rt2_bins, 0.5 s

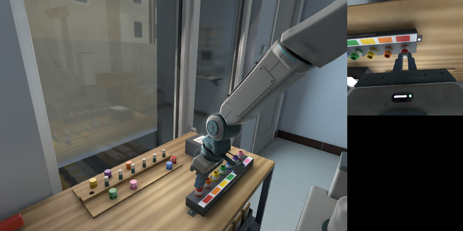R 167 -395 80, -2 -26 -97, 100 0 -2, 13. Base. Camera 610 -119 485, -70 -63 -33, -67 74 2

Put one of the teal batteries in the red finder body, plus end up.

0 128 128 127 128 128 128 200 128 128 128
